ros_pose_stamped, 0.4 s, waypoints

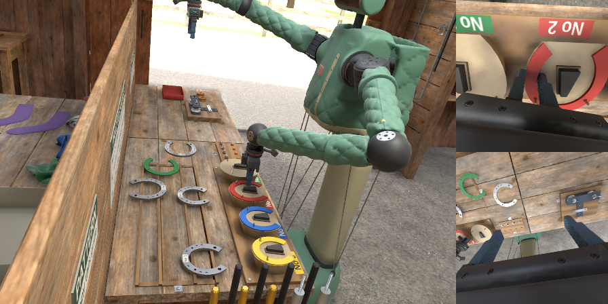R 755 -269 1370, 0 0 -100, 0 -100 0, 110. L 535 323 918, 0 0 -100, 20 98 0, 23. Base. Camera 977 1530 1664, -24 -86 -44, -97 19 15
right_pose: {position: {x: 0.7553, y: -0.2690, z: 1.3700}, orientation: {x: 1.000, y: 0.000, z: -0.001, w: 0.001}}
right_gripper: {position: 0.1100}
left_pose: {position: {x: 0.5355, y: 0.3232, z: 0.9183}, orientation: {x: 0.102, y: 0.995, z: -0.002, w: 0.001}}
left_gripper: {position: 0.0233}
base: {forward: 0.0000, left: 0.0000, turn_left: 0.000}

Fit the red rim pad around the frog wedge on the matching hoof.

right_pose: {position: {x: 0.7553, y: -0.2689, z: 1.3702}, orientation: {x: 1.000, y: 0.000, z: -0.001, w: 0.001}}
left_pose: {position: {x: 0.5359, y: 0.3235, z: 0.9180}, orientation: {x: 0.100, y: 0.995, z: -0.002, w: 0.000}}
left_gripper: {position: 0.0333}
base: {forward: -0.0001, left: 0.0000, turn_left: 0.000}
